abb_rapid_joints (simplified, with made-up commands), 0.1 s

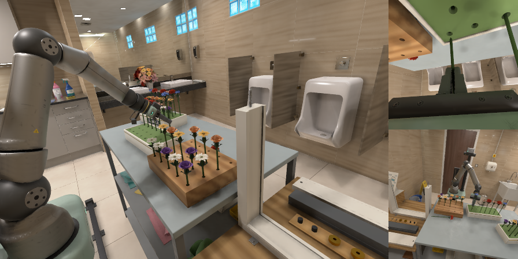R joints -37 21 -2 108 -68 37 103, 588 234 286, 72 -19 -67, 25 97 0, 5. Torso joints 441. Base. Camera 195 -581 566, 52 78 -35, 81 -58 -10
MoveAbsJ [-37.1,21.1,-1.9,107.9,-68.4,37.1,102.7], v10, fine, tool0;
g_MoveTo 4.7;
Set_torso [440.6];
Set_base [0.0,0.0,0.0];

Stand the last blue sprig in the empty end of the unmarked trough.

MoveAbsJ [-37.2,21.4,-2.1,108.0,-68.8,37.0,103.2], v20, fine, tool0;
g_MoveTo 0.0;
Set_base [0.0,-0.1,0.0];
